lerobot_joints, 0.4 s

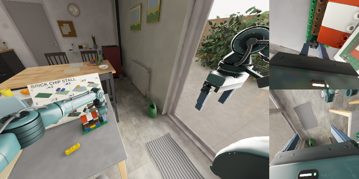R joints 30 111 -8 126 -61 98 -149, 274 -382 315, 0 0 -100, 0 100 0, 110. L joints 80 4 -98 44 90 -77 -32, 586 54 33, -1 0 -100, 96 28 -1, 29. Torso joints 373. Base. Camera 115 -27 542, 80 -25 -54, -30 -95 0
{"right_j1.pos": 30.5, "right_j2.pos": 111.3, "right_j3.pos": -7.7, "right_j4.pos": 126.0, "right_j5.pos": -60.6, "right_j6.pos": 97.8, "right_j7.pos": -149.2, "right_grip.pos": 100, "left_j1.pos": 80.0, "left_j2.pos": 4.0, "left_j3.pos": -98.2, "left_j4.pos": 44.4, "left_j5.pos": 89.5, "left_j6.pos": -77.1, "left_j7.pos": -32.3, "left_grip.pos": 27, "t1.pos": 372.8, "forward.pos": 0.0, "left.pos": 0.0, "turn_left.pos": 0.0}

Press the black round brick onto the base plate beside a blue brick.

{"right_j1.pos": 30.0, "right_j2.pos": 111.3, "right_j3.pos": -7.4, "right_j4.pos": 125.9, "right_j5.pos": -60.7, "right_j6.pos": 97.8, "right_j7.pos": -149.1, "right_grip.pos": 100, "left_j1.pos": 78.9, "left_j2.pos": 3.3, "left_j3.pos": -98.2, "left_j4.pos": 42.8, "left_j5.pos": 89.1, "left_j6.pos": -76.3, "left_j7.pos": -33.1, "left_grip.pos": 18, "t1.pos": 372.8, "forward.pos": -0.1, "left.pos": 0.1, "turn_left.pos": 0.0}
